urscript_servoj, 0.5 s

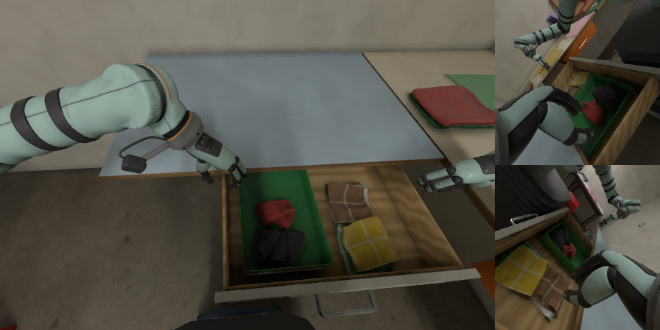R joints 6 65 34 107 151 -122 -29, 396 -423 204, 15 4 -99, 9 99 5, 20, tips 13 23 104, 18 56 106, 3 56 105. L joints 86 52 -56 114 124 -78 -3, 434 17 220, 0 1 -100, 21 98 1, 34, tips 13 -17 104, 17 -63 105, 4 -64 105. Torso joints 128. Base. Head -5 38. Camera 226 -9 567, 57 -7 -82, -8 -100 2
servoj([0.1122, 1.1431, 0.5885, 1.8674, 2.6317, -2.1219, -0.5054]) # right
rq_move(192) # right
set_thumb([0.013, 0.023, 0.104]) # right
set_index([0.018, 0.056, 0.106]) # right
set_middle([0.003, 0.056, 0.105]) # right
servoj([1.5030, 0.9042, -0.9859, 1.9924, 2.1582, -1.3686, -0.0510]) # left
rq_move(148) # left
set_thumb([0.013, -0.017, 0.104]) # left
set_index([0.017, -0.063, 0.105]) # left
set_middle([0.004, -0.064, 0.105]) # left
set_torso([0.128])
set_base([0.000, 0.000, 0.0000])
set_head([-0.0870, 0.6644])

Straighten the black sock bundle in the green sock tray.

rq_move(191) # right
set_thumb([0.013, 0.024, 0.104]) # right
set_index([0.018, 0.056, 0.105]) # right
servoj([1.4899, 0.7273, -1.0843, 2.0245, 1.9722, -1.3125, 0.0260]) # left
rq_move(158) # left
set_thumb([0.013, -0.017, 0.105]) # left
set_index([0.017, -0.061, 0.105]) # left
set_middle([0.004, -0.061, 0.105]) # left
set_base([0.000, 0.000, 0.0002])
